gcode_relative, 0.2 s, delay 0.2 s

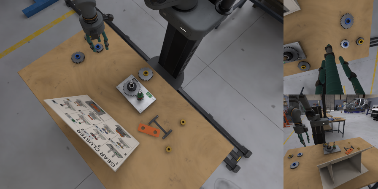R 500 -159 177, 0 0 -100, 50 -87 0, 63. Base. Camera 721 379 953, -24 -22 -94, -74 67 3

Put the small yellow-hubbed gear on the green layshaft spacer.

M100 (base) 1.2 -38.7 0.0
